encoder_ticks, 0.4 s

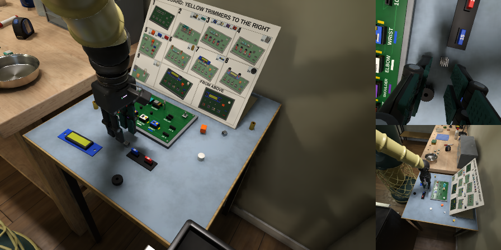R joints 137 25 26 119 -60 -41 -48, 643 -171 52, 1 0 -100, -97 -24 -1, 28. Torso joints 555. Base. Camera 474 -585 494, 50 52 -70, 77 -63 9
3604,2330,2339,3401,1365,1576,1501,28,555,0,0,2048

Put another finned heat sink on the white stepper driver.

3596,2323,2330,3404,1356,1591,1510,28,555,0,0,2048
